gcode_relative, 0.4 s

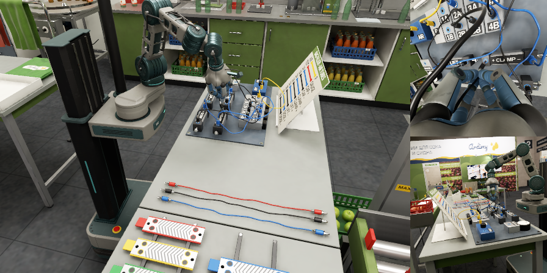R 447 94 992, 9 35 -93, -86 -45 -25, 3, tips 0 -12 159, 11 0 160, 0 10 160, -8 0 160. Base. Camera 572 -1043 1584, -14 80 -59, 99 17 -1

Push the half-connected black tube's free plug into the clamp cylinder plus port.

G91 G1 X1.5 Y0.9 Z-0.3 A0.0 B0.0 C0.0 S0.0
